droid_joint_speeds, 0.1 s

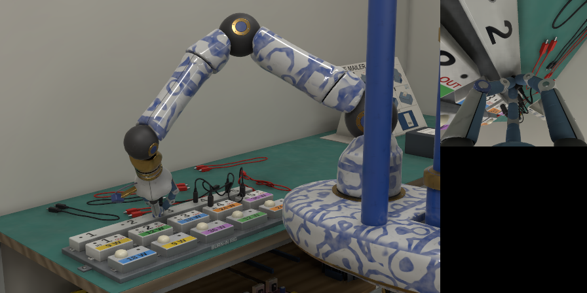R joints -27 54 35 96 -70 74 141, 465 270 54, 39 -47 -79, 58 -54 61, 3, tips 0 -5 143, 11 5 145, -11 5 144. Torso joints 491. Base. Camera -800 1243 599, 71 -66 -24, -68 -73 -2

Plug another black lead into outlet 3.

[0.00, -0.01, 0.01, -0.01, 0.01, 0.01, -0.02, 0.95, 0.000, 0.000, 0.000, 0.077, 0.013, 0.070, -0.078, 0.012, 0.059, 0.000, 0.000, 0.000, 0.00]
